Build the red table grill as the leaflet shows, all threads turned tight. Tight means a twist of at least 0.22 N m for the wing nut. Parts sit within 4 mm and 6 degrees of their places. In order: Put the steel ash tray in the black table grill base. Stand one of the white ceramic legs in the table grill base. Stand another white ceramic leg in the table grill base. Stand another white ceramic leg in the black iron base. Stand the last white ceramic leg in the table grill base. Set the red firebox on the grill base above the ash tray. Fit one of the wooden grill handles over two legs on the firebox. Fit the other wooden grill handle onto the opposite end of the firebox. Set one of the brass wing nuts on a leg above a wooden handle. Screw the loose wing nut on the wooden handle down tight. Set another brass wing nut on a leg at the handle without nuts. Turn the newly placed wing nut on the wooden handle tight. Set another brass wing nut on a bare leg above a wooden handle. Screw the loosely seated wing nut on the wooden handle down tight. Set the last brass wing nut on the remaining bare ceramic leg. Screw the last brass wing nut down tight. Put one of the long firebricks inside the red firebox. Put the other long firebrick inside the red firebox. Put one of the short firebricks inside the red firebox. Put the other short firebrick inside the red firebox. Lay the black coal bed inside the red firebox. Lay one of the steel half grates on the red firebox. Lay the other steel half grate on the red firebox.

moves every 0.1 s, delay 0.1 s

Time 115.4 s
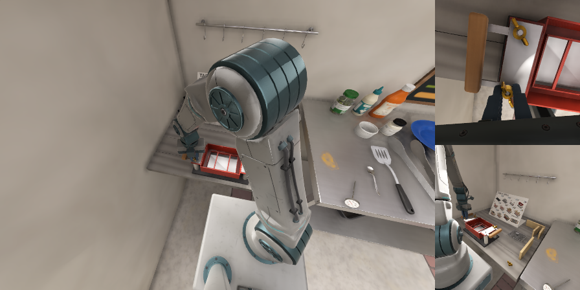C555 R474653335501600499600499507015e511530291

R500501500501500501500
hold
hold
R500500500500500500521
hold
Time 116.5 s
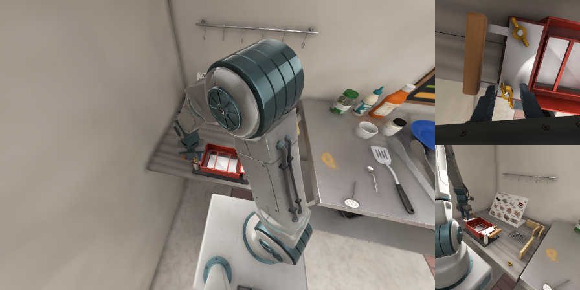C555 R474654337500600500600500507036e512530292

R510501514
R514500509
R519500504
R518500496
R515500490
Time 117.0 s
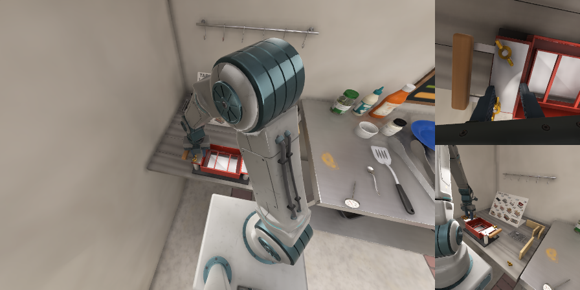C555 R481655341500600500600500507036e515529294

R508499482
R504500477
R498500477
R493500482
R485499490
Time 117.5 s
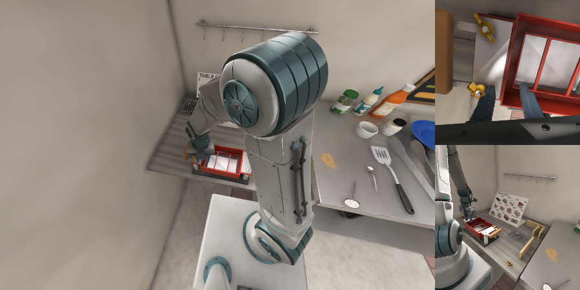C555 R483655332500600500600500507036e516527289

R481500496
R482500503
R485500510
R491500518
R496500524
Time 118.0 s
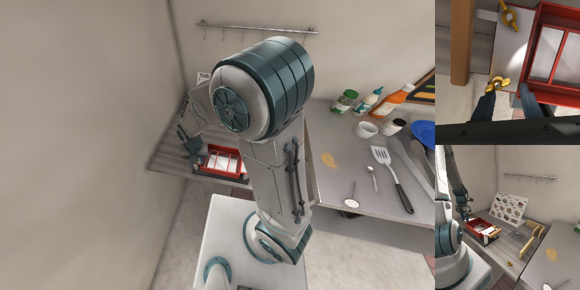C555 R476655333501600500600499507036e512529291

R502500524
R508500519
R515499510
R519500504
R519500497
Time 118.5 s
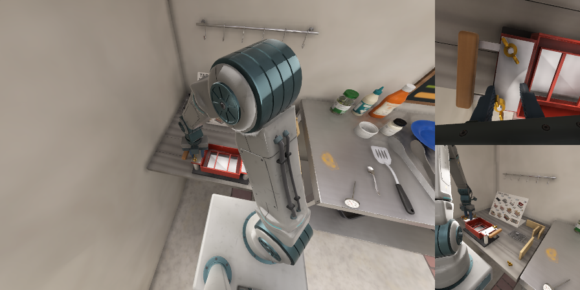C555 R479654341500600500600500507036e514530294

R515500490
R509499482
R504500476
R498500477
R493500482
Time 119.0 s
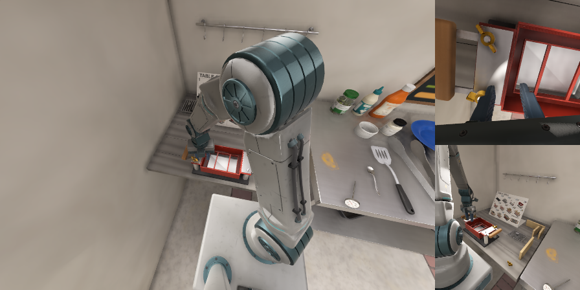C555 R484655334500600500600500507036e517527289

R486499490
R481500496
R481500503
R484500510
R491500518e492506508
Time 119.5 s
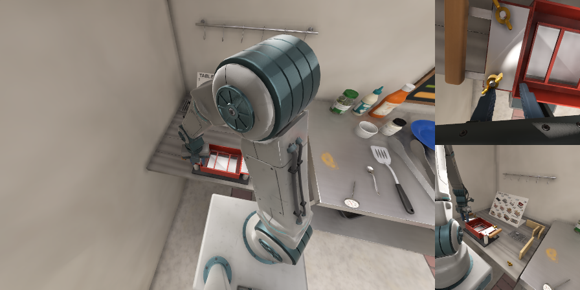C555 R477655332501600500600499507036e513528290

R497500524e494506510
R502500524e497505510
R507500519
R515500509
R519500504
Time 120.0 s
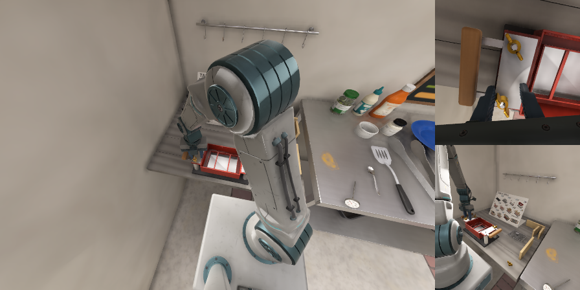C555 R477654341500600500600500507036e512530294

R519500497
R515499490
R509499482
R504500476500500500500
R498500477
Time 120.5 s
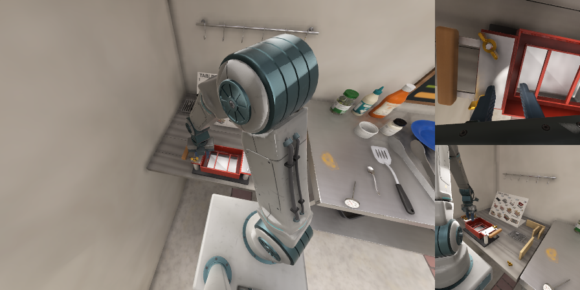C555 R483654337500600500600500507036e516528290

R493500481
R485500490
R481500496
R482500503
R485500509
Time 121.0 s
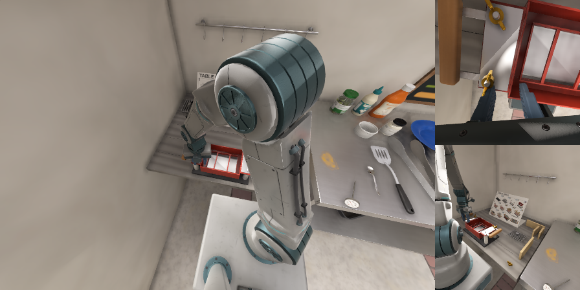C555 R478654331501600500600499506035e513528288

R490500515
R495500517
R496500511
R495500503
hold
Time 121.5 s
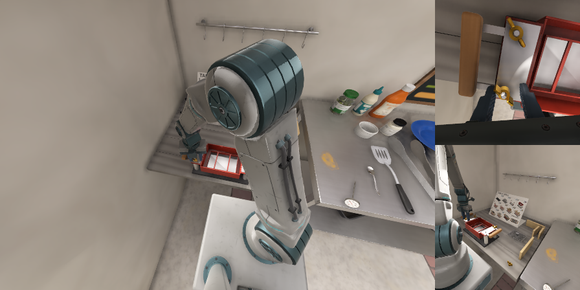C555 R475655336500600500600500507036e511530291

R498500499
R500500500
hold
hold
R500500500500500500464
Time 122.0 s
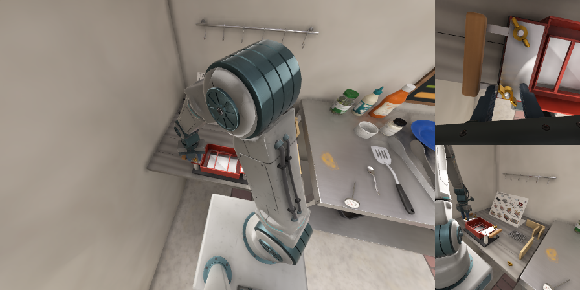C555 R474654336500600500600500507036e511530291

hold
hold
hold
R500500500500507500500
R500500500500520500500
R500500500500531500500
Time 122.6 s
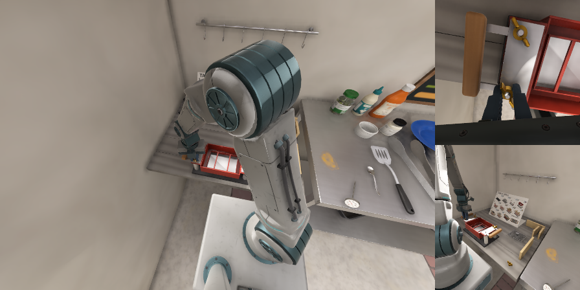C555 R474655336500600500600500501015e510530291

R500500500500535500500
R500500500500536500500
R500500500500536500500
R500500501500532500500
R500500500500496500500
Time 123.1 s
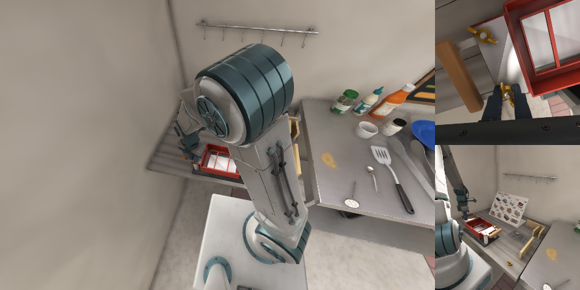C555 R474654335501600500584499446016e507530288

hold
hold
hold
hold
R500500500500499500514
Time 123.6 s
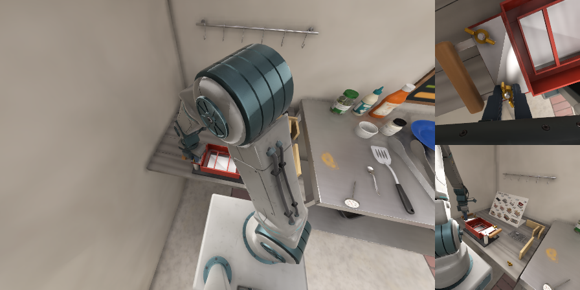C555 R474654335501600500588499453015e508530288

hold
hold
hold
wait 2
R502486500
R506474500500502500507
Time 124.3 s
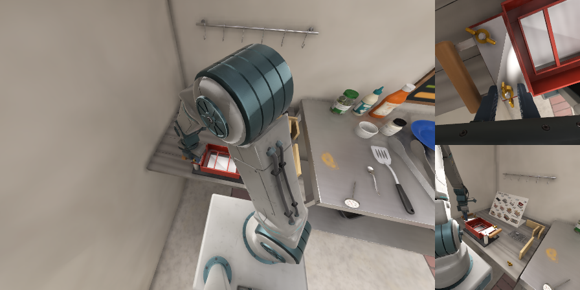C555 R474653335501600500589499454029e509529288

R524471499499506501500
R544480497497510502500
R558488497496513503500
R560492497496514503500
R560496497497516502500
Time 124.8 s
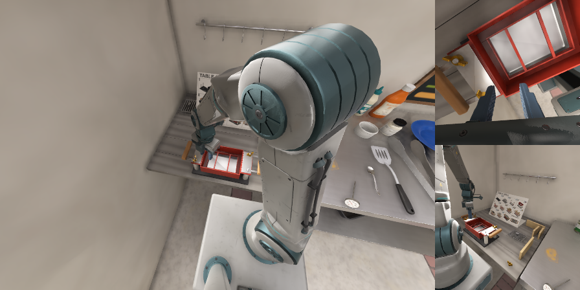C555 R494644334496600496580500439036e524523282

R560498497497516502500
R561499495496517503500
R560499493496517504500
R559499491497517504500
R559499489497517504500
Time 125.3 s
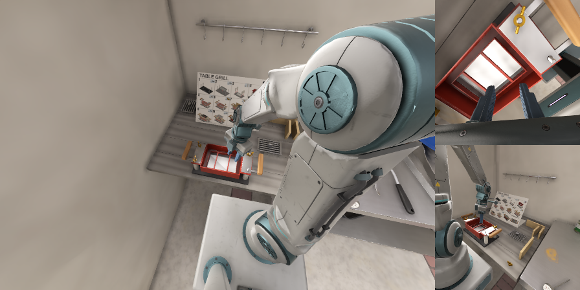C555 R524643332488599492559500419036e537520277

R558498486497517504500
R558499484497518504500
R557499482498518504500
R556499480498518504500
R555499478499517504500
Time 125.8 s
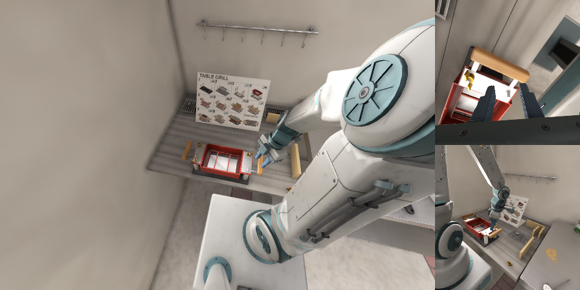C555 R553642324478597493531500405036e546519273

R555500476499517504500
R554505475499517505500
R553512476499517505500e509507532
R549523478499516504500
R543532481499515504500
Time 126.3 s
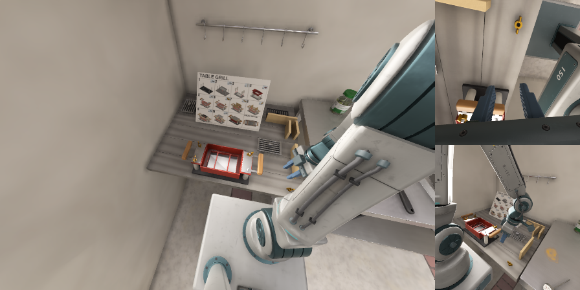C555 R579646312468595500502501400036e551521284

R534544485500514504500
R524550490500513503500
R512545494500510502500
R505533498500507501500
R501517499
